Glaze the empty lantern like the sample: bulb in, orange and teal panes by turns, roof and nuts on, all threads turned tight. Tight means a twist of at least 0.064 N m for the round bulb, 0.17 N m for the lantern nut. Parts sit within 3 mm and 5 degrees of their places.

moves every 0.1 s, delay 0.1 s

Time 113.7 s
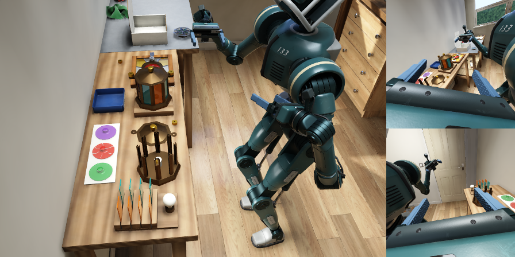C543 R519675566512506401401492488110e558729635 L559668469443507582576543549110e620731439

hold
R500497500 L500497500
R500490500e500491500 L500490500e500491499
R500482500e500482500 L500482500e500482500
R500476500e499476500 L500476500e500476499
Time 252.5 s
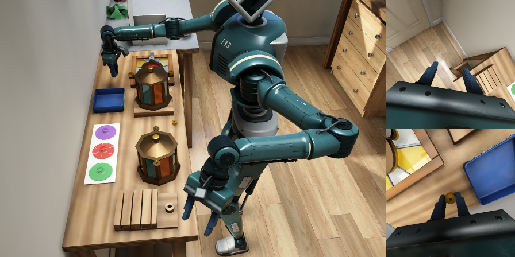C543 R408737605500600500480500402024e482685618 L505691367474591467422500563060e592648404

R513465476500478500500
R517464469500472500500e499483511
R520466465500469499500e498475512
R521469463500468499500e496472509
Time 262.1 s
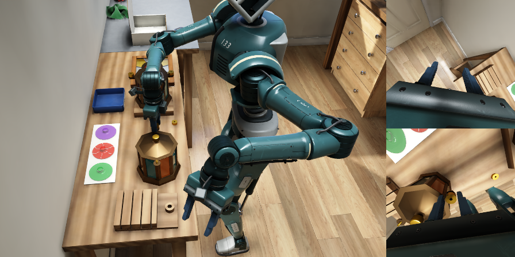C543 R466722492500600501512499599031e471674566 L505691367474591467422500563060e592648404

R500500500500439500500e499495501
R500500499500439500500
R500500500500440500500
R500500501500440500500
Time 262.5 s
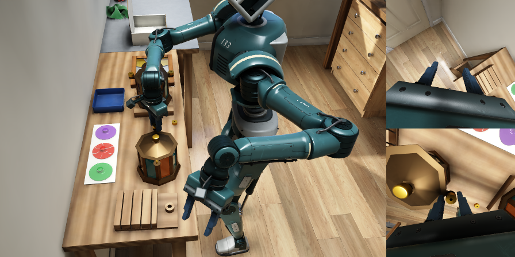C543 R467721492500600500432500573031e471671567 L505691367474591467422500563060e592648404

R500500500500440500500
R500500500500439500500
R500500499500439500500
R500500500500440499500
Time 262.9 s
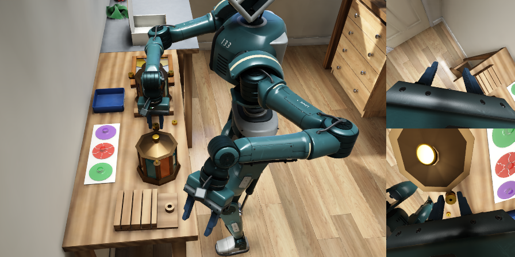C543 R466721492500600500400500495031e470668567 L505691367474591467422500563060e592648404

R500500500500440499500
R500500500500440500500
R500500500499440500500e500500500
R500500500500439500500
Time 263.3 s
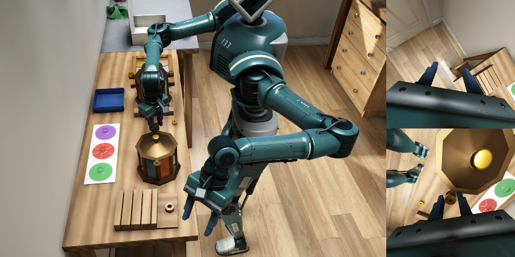C543 R466721492500600500440500420031e469665567 L505691367474591467422500563060e592648404

R500500501500439500500
R500501500500440500500
R500500500500440499500
R500500500500445499500
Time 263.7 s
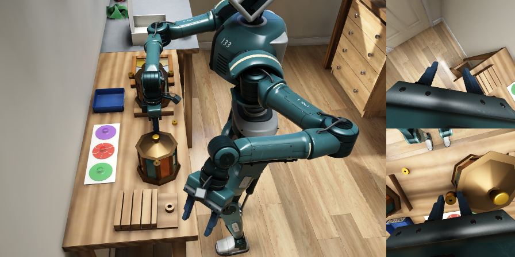C543 R466721492500600500512500401031e469664567 L505691367474591467422500563060e592648404

R500500500500453500500
R500500500500465500500
R501500500500478500500
R500500500500488500493
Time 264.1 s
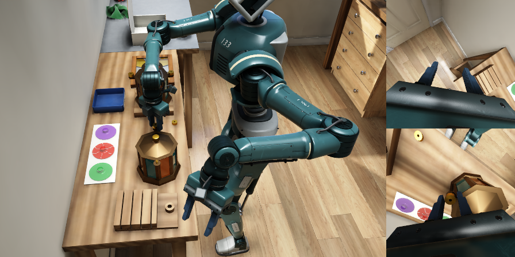C543 R466721492500600500579500438031e469663567 L505691367474591467422500563060e592648404

hold
R500500500500499500493
R501500500500500500493
hold
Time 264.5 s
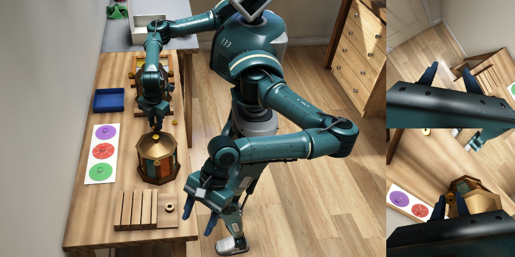C543 R466722492500600501585500447025e469662567 L505691367474591467422500563060e592648404

R501500500500500500493
R501500500500510500500
R501500500500528500500
R501500500500543500500
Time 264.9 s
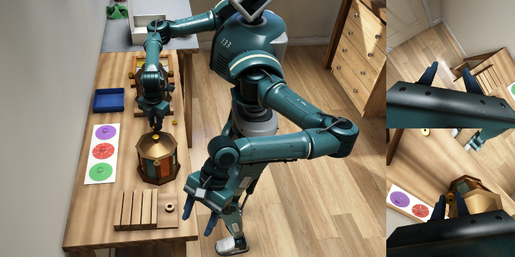C543 R466722492500600501582500443024e469662567 L505691367474591467422500563060e592648404

R501500500500552500500
R501500500500557500500
R501500500500558500500e501508499
R501500500500558500500
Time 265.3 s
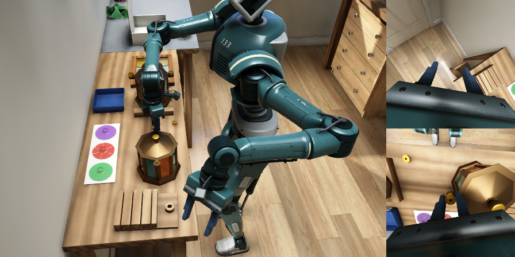C543 R466722492500600500526500404024e469663567 L505691367474591467422500563060e592648404

R501500500500558500500
R501500500500558500500
R501500500501558500500
R501500500501558500500
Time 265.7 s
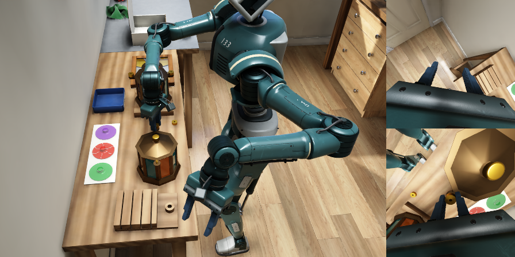C543 R466722492500600500447500415024e470666567 L505691367474591467422500563060e592647404

R501499500500558500500
R501499500500558500500
R501499500500557500500
R501499500500557500500
